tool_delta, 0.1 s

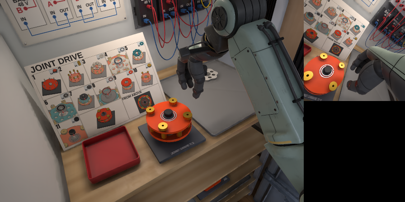R 81 332 467, 0 100 0, -31 0 95, 34, tips 20 29 148, 30 82 150, 8 83 150, -14 49 79. Base. Camera 504, -7 62 78, 99 11 0

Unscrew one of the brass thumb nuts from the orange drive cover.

R508492504500499517501t500499500i500500500m500500500r500500500 B500500500
